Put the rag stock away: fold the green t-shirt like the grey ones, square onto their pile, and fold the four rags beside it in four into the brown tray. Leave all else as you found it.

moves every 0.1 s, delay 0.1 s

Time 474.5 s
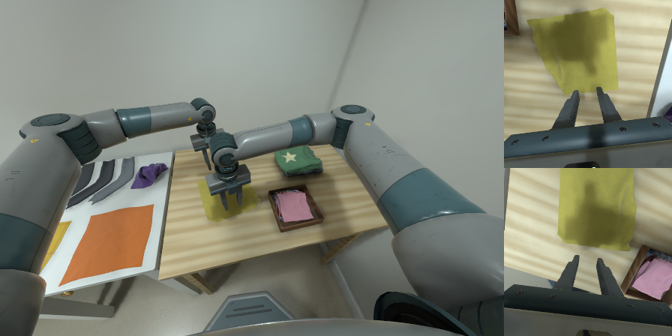C547 R483639330500600499591500541040e567565345 L460639379501600499409501459040e397559323

R486499508500494500500 L475498502500494501500 B490509476
R485499507500494500500 L475499502500494500500 B490509476
R486499507500495501500 L475499501500494500500 B490509477
R486499506500494501500 L477499501500494500500 B491509477
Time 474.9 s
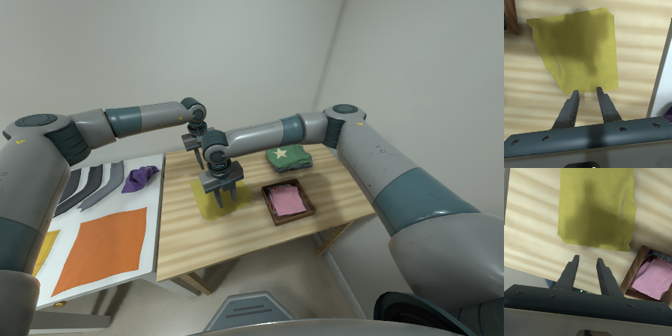C547 R478639333500600500588500548040e561564345 L451639381500600499412500452040e392558320

R486499506500495500500e487497500 L478499500500494500500 B491508478
R487499506500495500500 L479499500500495500500 B492508479
R488499506501495500500 L480499499500495500500 B492507481
R489500504501495500500 L481499499500496501500 B493507482
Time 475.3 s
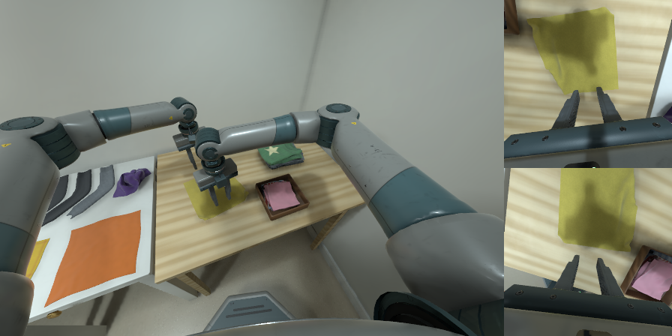C547 R473639336500600499585500553040e557564345 L443639381501600499416500447040e388558318

R489500504501496500500 L483499499500496501500 B493506483
R490499503500496500500 L484498499501496501500 B493506484
R491499503500497501500 L485499499501496500500 B494505486
R492499502500497501500 L487498499500497500500 B495505487
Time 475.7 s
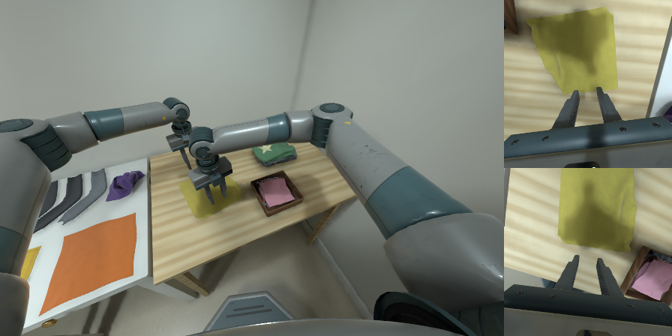C547 R469640337500600500582500558040e553564344 L437640381500600499418500442040e384558315

R493499502500497501500 L489499499500497500500 B496504489
R494499502500497500500 L491499499 B496503490
R496499501 L492499498500498500500 B497503492
R497499500 L495499498500498500500 B497502494
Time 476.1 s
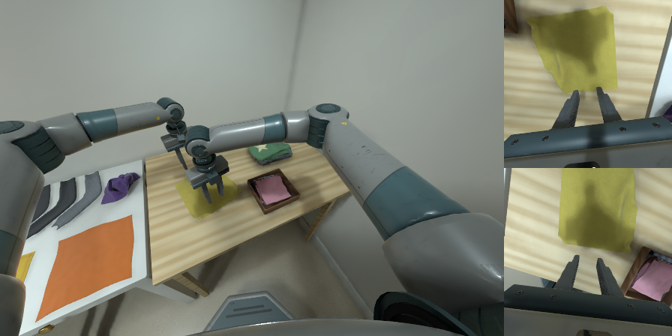C547 R466640338500600500580500561040e551564344 L432640381500600500420500439040e382558314

R498499500500499500500 L496498498 B498502496
R499499500 L498499499 B499501497
hold
hold
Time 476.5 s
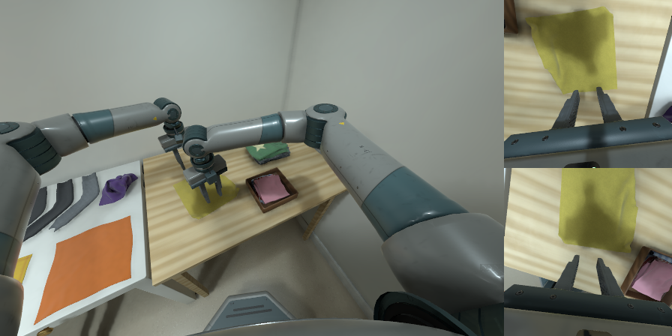C547 R465639339500600500579500562040e549564344 L430639381501600500422500438040e381558313

hold
hold
hold
R501501501 L501501500
R501504503 L502504502
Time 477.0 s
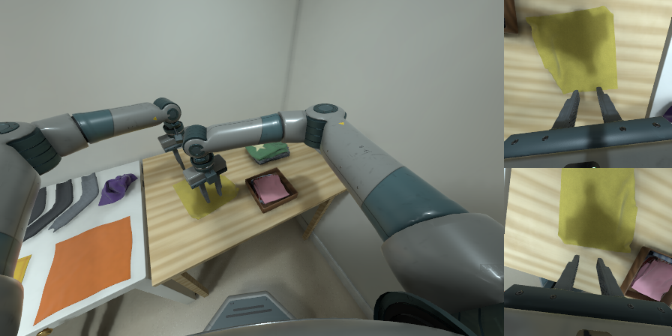C547 R465639339500600499579500562040e549564344 L430640381501600500422500438040e381558313

R500509507 L504508504
R500513510 L505512507
R499518513 L505517509
R499522514 L505522510
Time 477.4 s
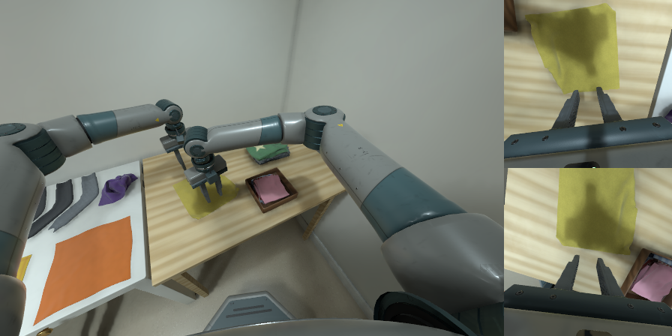C547 R465642341500600499579500562040e549565344 L431642382501600499422500438040e382559314

R499527514501500500500 L505527509501500501500
R499530512 L505530508
R500530509 L504531505
R500529505 L503529503
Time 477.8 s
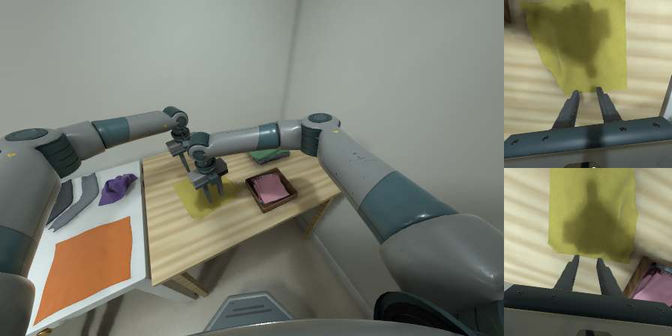C547 R464651346501600499579500562040e548571343 L432651386500600500422500438040e387564316

R501525502 L502525501
R501521500 L501520500
R501515499 L501514499
R501510499 L501510499
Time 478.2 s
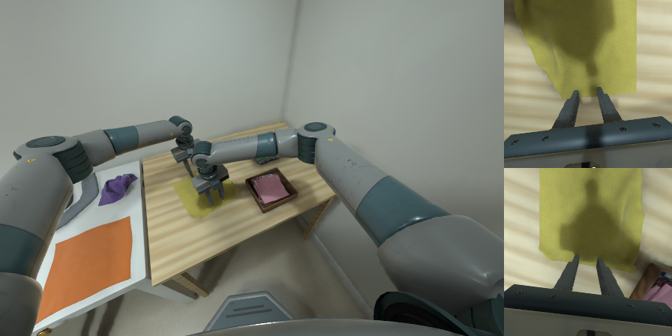C547 R464660347500600500579500562040e547577342 L433660387500600500422500438040e389570317

R501505499
hold
L501499499
hold
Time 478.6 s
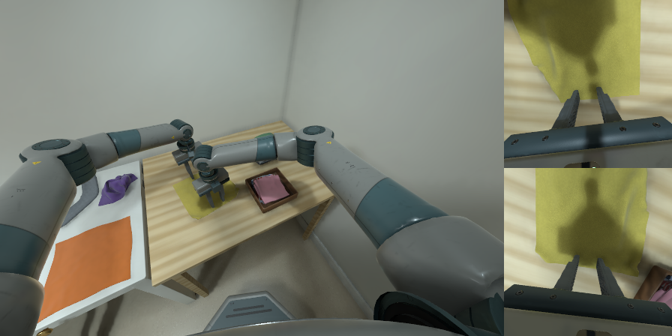C547 R464663347500600500579500562040e547578341 L433663387500600500422500438040e390572317

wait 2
Re499499500
R502499500 L502499499
hold
R502499499
R502499499 L502498499
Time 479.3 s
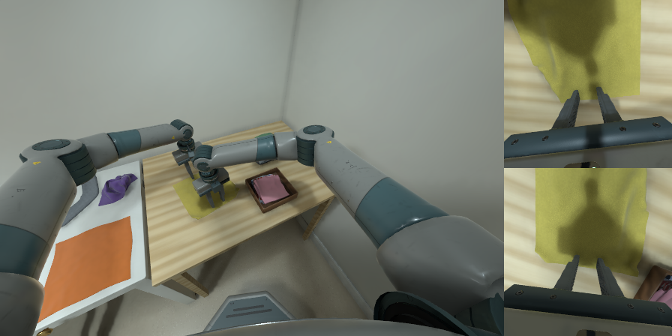C547 R464663347500600500579500562040e547578342 L433663387500600500422500438040e390572317

hold
hold
R501500499 L501499499
R501501499 L501501499
L501502499
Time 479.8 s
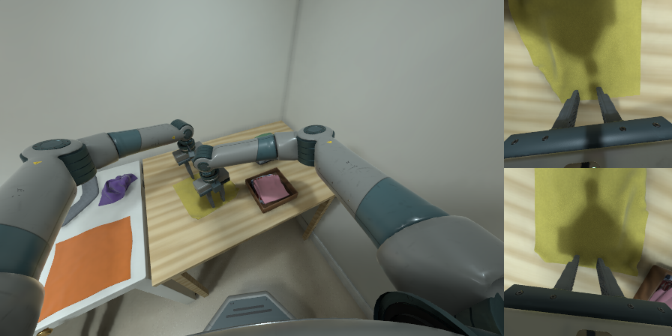C547 R464663347500600500579500562040e547578342 L433663387500600500422500438040e390572317

R501502499 L501503499
L500503499
R501502499 L500503499
R501502499 L501503499
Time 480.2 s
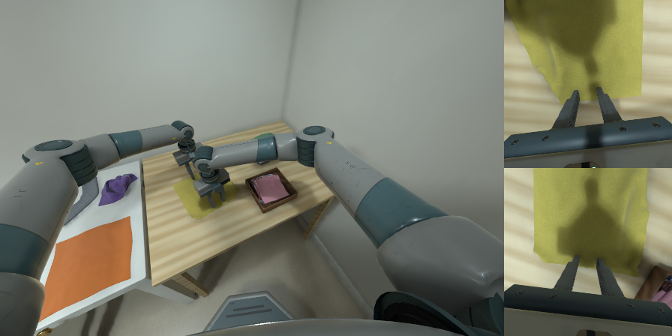C547 R465664347500600500579500562040e547579341 L433665387500600500422500438040e390572317

L501502499
R501501499 L501502499
L501503499
R501501500
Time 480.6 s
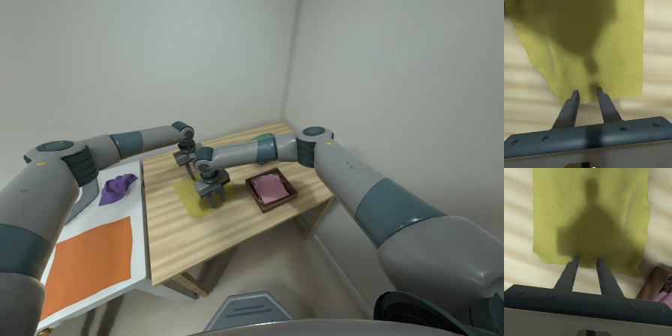C547 R464665347500600500579500562040e547579341 L433665387500600500422500438040e391573317

hold
hold
R501500500500500500494 L501502499500501500494
R501501499
hold
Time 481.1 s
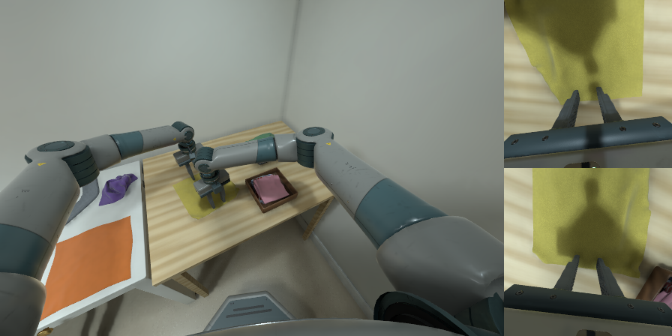C547 R464665348500600500579500562038e547579342 L433665388500600500421500438038e391573318

R501501499500500500494 L501502498500500500494
hold
R501501500500500500494 L500502498500500500494
hold
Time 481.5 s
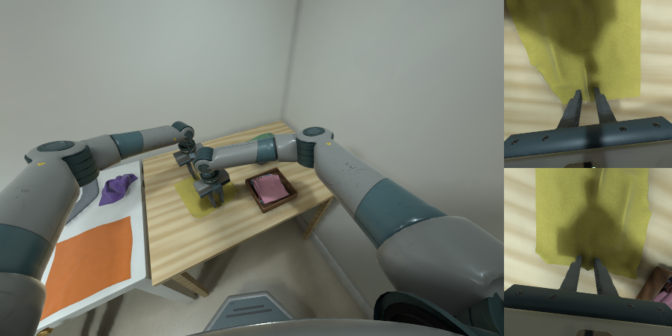C547 R464665348500600500578500562028e547579342 L433665388500600500421500439029e391573318

R501502500500501500494 L500502498500500500494
hold
R501501499500500500494 L501502499500500500494
hold
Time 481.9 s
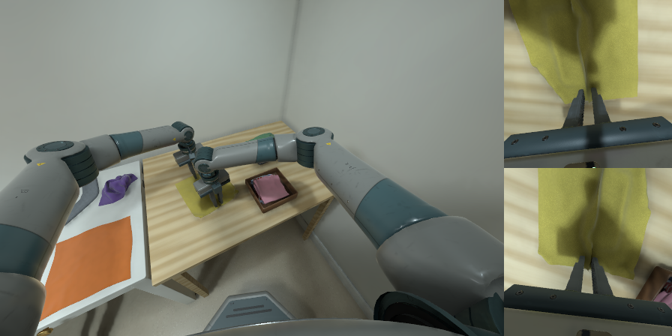C547 R464665348500600500579500562017e547580342 L433665387500600500421500439017e390573318

R501502499500500500496 L501502499500500500496
hold
R501502499500500500497 L500501498500500500497
hold
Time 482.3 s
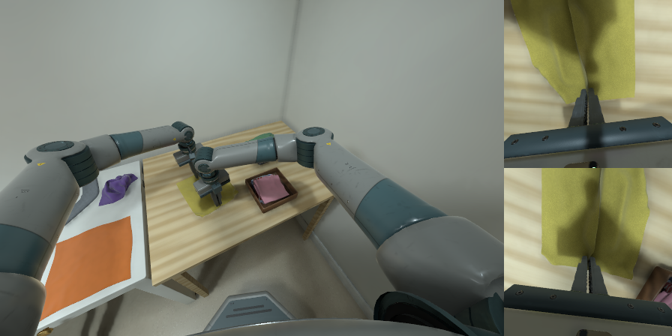C547 R464665348500600500579500562005e547580342 L433665388500600500421500439005e391573318

R501501499 L500502499
hold
R501502499
R501502499500500500504 L501502499500500500504
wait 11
R501499499 L500499498
R501496499 L500496498
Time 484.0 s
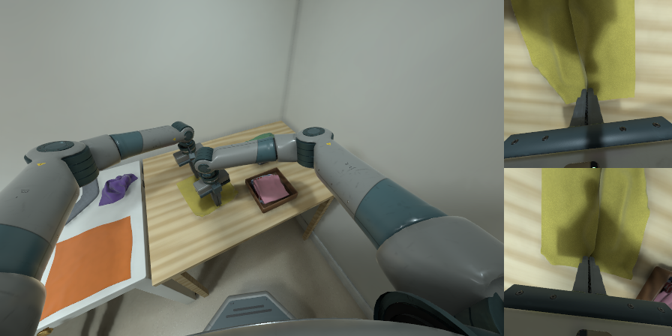C547 R464665348500600500579500562002e547580342 L433665388500600500421500439002e391573318

R500491499 L500490498
R500484499 L499484498
R499478498 L499477498
R499473497500501500500 L499472497
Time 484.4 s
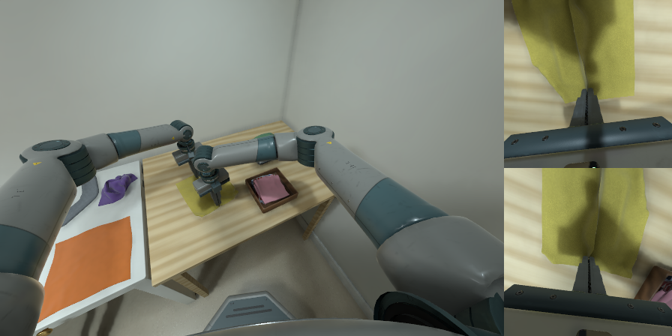C547 R464663347500600500579500562002e547578341 L433663387500600500421500439002e390571317

R498470497 L498469497
R498468498 L498467496499499500500
R498467496 L498467495
R498467495 L499466494
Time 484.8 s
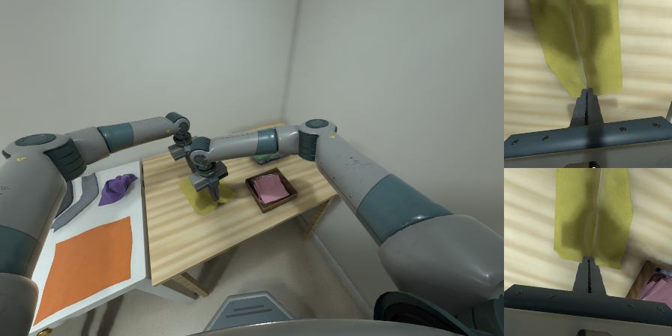C547 R463654347500600500579500561002e547573343 L432654386500600500421500438002e387566316

R498467492e497479503 L499467492
R500468489 L499467490
R500468488 L500469488
R501471487 L500470487
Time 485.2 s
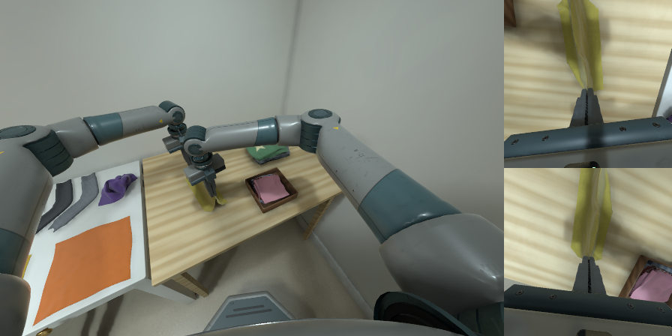C547 R462642345500600500579500561002e547566344 L431642384500600500422500438002e383560315

R501475489 L500475488
R501480489 L501479490
R501484492 L502485492
R501489494 L501489494
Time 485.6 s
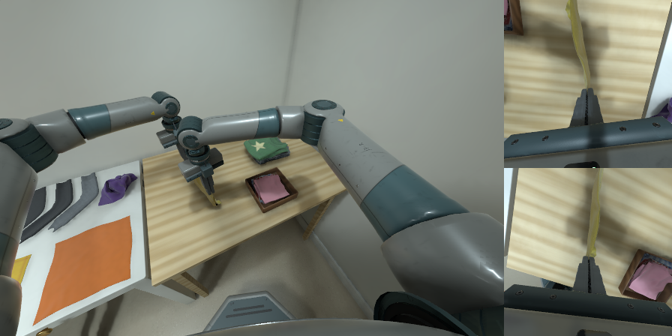C547 R462633341500600500579500561002e547561344 L431634380500600500422500438002e380556313

R501494496 L501493496
hold
hold
hold
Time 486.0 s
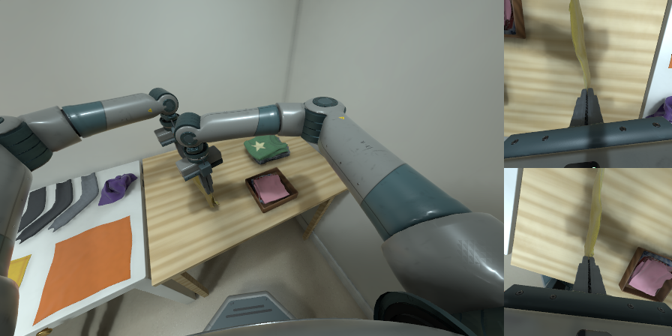C547 R462631340500600500579500561002e547559344 L431631379500600500422500438002e379554312

hold
hold
hold
hold
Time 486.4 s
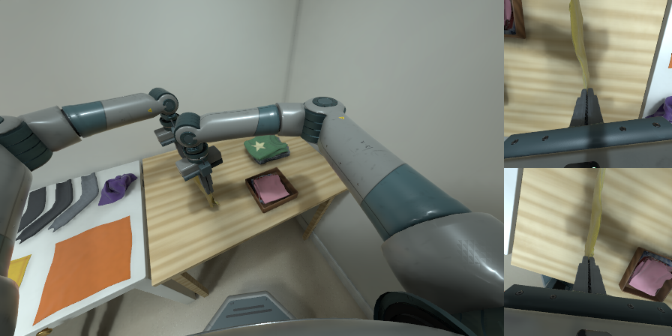C547 R462631340500600500579500561002e547559344 L431631379500600500422500438002e379554312

hold
hold
hold
hold
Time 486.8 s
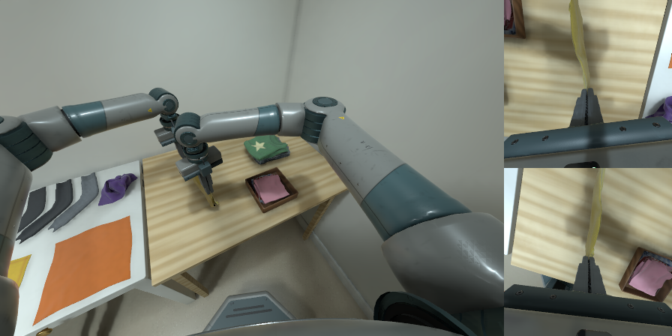C547 R462631340500600500579500561002e547559344 L431631379500600500422500438002e379554312

hold
R505499501 L505499501
R509499504 L509499504
R516499509501500500500 L516499509501501500500
R522499513501500499500 L522499513502501499500
R527500516502500498500 L527499516503501498500
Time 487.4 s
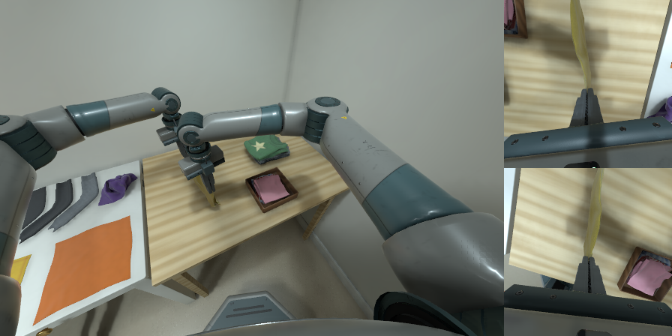C547 R465631341500600500579500561002e549559345 L433631381500600500421500438002e382554314

R529500517503500496500 L529500517503500497500
R527501515504499495500 L527500516504500496500
R523501513505499494500 L523501513505500494500
R515503508506500493500 L515503508507500493500
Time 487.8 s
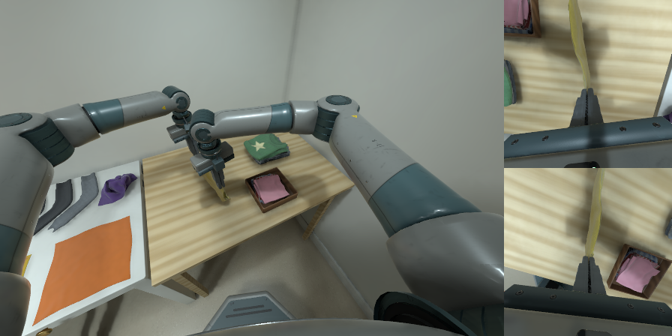C547 R473631347504600503579495561002e555558345 L442631386503600502421504439002e387556317

R507505503507500491500 L507506503507500492500e487510491
R498512496508500490500 L497513496508500490500e475514483
R491518492509500488500 L491518492509500488500
R487521488510500488500 L486521488510500488500
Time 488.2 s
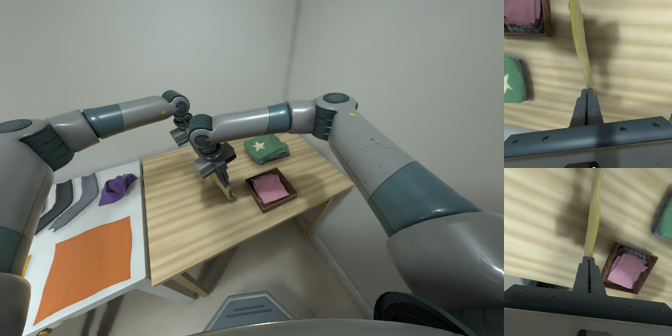C547 R476634349513599510578484561002e552557345 L445634388512599510422516439002e384559315

R484520486510500489500 L485520486509500488500
R483516485509500490500 L484516485509500489500
R482514484508500491500 L483513484508500490500
R482513484506500493500 L482512484506500492500
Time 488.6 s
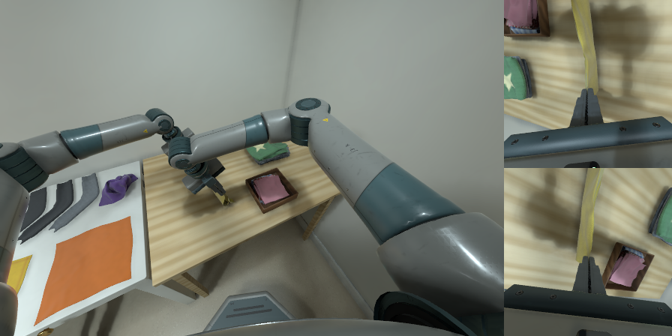C547 R472641345526594521574467558002e537560342 L441642384525594521425533442002e371566304

R482513484504500495500 L481513483504500494500
R483515484502500497500e471509489 L482516484
R483518485 L483518485
R483520485 L484520485e490508486
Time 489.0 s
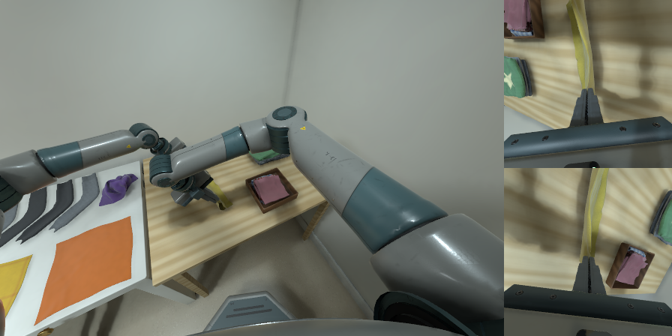C547 R465646340533591526572458556002e524563338 L434646379533591526428542444002e362571294

R483520485 L484520485
R484521485 L483521485
R484521485 L483521485
R484520486 L483519486
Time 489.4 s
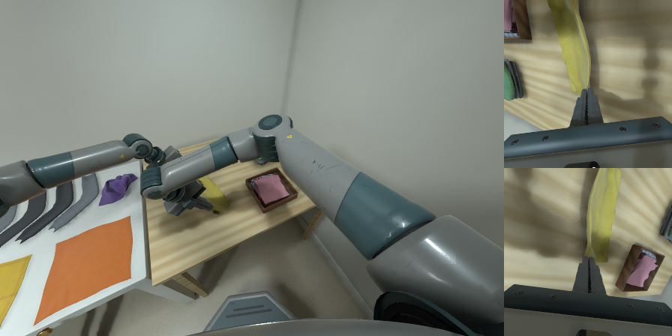C547 R459653335534591526571458556002e516567335 L428653375533591526428542444002e358573289

R484518486 L485517486
R487515488 L488515488
R489512490 L490512490
R493508493 L493509492
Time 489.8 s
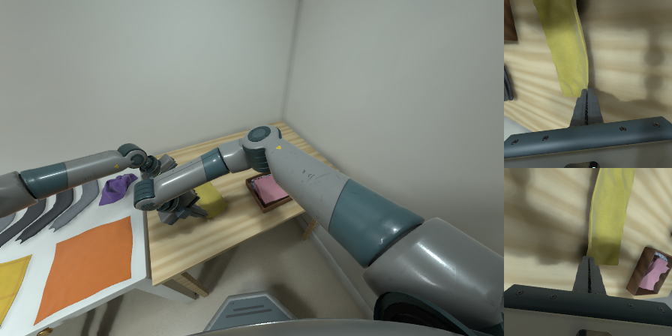C547 R454660331534591526571458556002e510573331 L423660370533591526428542444002e355575284

R495506495 L495506495
hold
L499500498
hold
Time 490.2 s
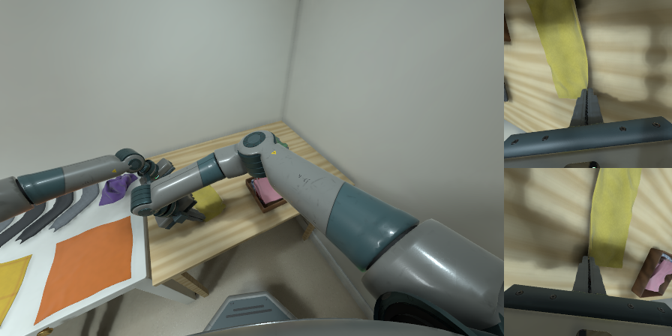C547 R451663329533591526571458556002e508575329 L420663369533591526428542444002e354577282

hold
hold
R501499499500500500518 L501499499500500500518
hold
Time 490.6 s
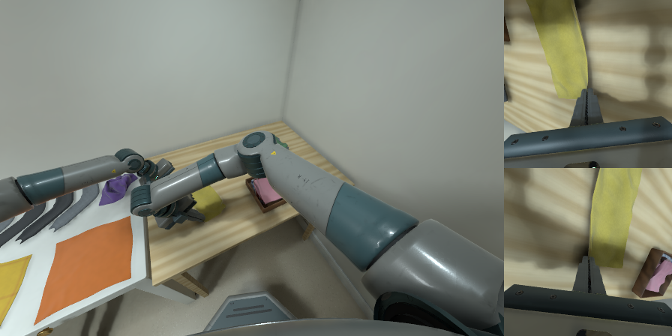C547 R451663329533591526571458556003e508575329 L420663368533591526428542444005e354576282

hold
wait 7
R499497497 L500497498
R496496495 L498495496
R493493492 L494492493
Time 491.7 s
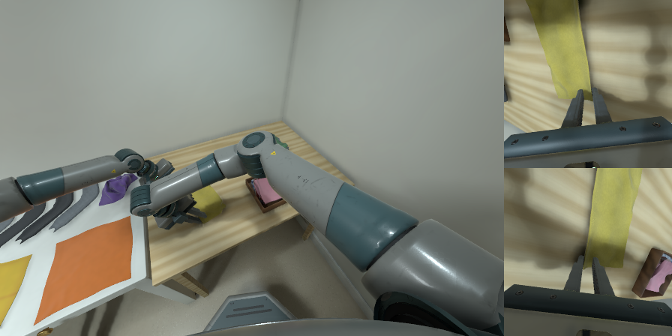C547 R451663329533591526571458556020e508575329 L420663368533591526428542444020e354576282

R491490491 L492489491
R493484493500499501500 L491484491499500501500
R496478496498498503500 L492478493497499503500
R501472500495496507500 L494471495494496507500
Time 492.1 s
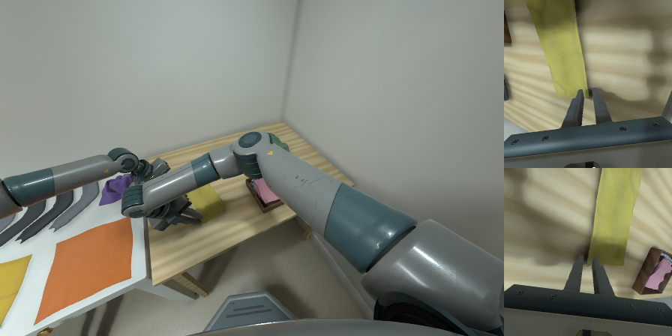C547 R448659326533591526571458556020e505574328 L417659366532591526428541444020e352575279

R505468503492494510500 L497467495492494510500
R508471505490492512500e538484523 L499470496491492511500
R509477506490491511500e539487521 L500477496491491509500
R509484508491489510500 L501485496491489507500e510487518
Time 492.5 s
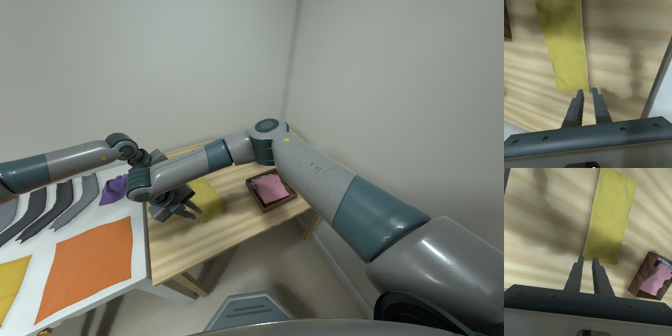C547 R449649327520596520571472565020e514568334 L415649364521596519429529436020e353569282

R510489509492488508500 L502489495492488505500
R512491513493486508500 L503491495492487504500
R515493516493485507500 L504492494492485503500
R517493520494483507500 L505493494492484502500
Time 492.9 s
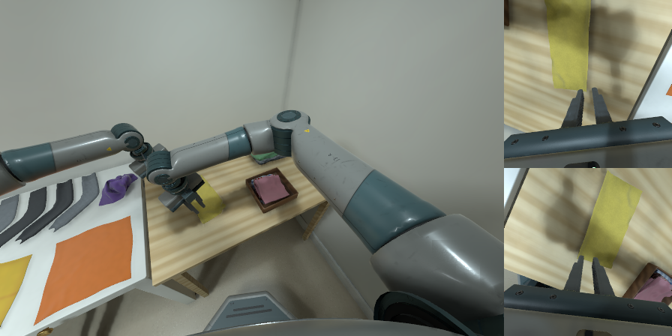C547 R452646331508599512562485577020e527566339 L416646363513598513438518424020e356565287

R519494522494482507500 L506493494493482501500
R520494525495480507500 L506494493493481501500
R521496527496479506500 L507495493493479501500
R522496528497478506500 L508496493492479500500
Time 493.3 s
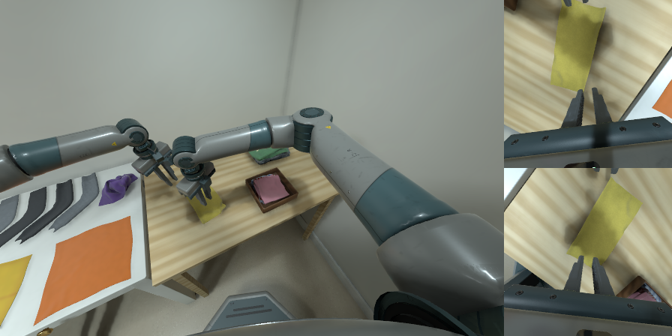C547 R458644339498600506545495589020e542566343 L417644361510599506455510411020e358564291

R521497528498479505500 L509497493493479499500
R520498526499481505500 L508498494494482499500
R517499521500484503500 L508498494495484499500
R513499515500488502500 L506498496497488500500
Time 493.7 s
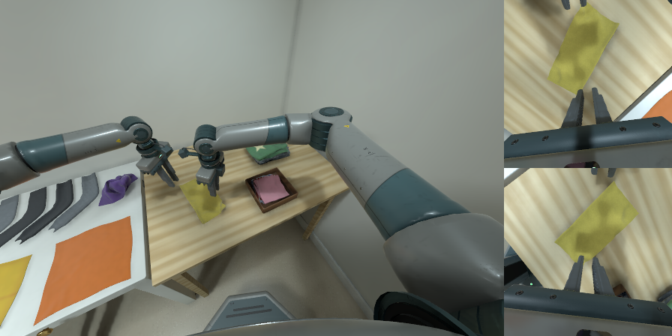C547 R465643349491600502522500598020e554566344 L419643359510600500478503403020e360564293

R509499510500491502500 L505498496498492500500
R505499506 L503499497499496500500
hold
L501499499
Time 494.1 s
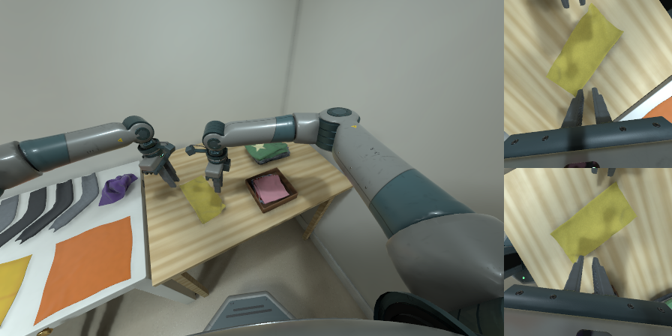C547 R468643352489599501512500599020e559567345 L421643358510599499487500401020e360564294

hold
hold
R501499501500498500522 L502499498500498500520
R500500502500496500500 L503499497500496499500
R498501505500493500500 L505499495500492498500
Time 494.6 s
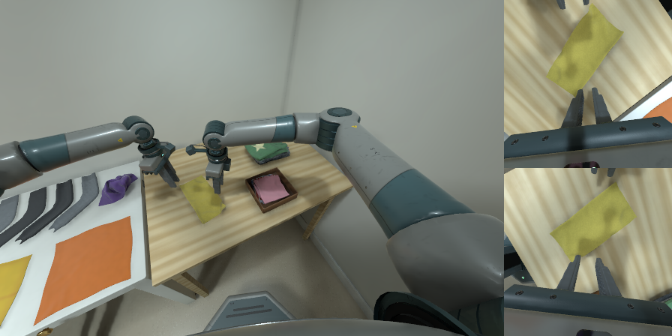C547 R468643353489599501511500599042e560567345 L421643358510599499488500401035e360564294

R496502507500490500500 L507499493501489498500e497498497
R494502510500486501500 L509500490501485497500e495500494
R493503512500483501500 L511500489501483497500
R492504514500481502500 L513502487501481496500
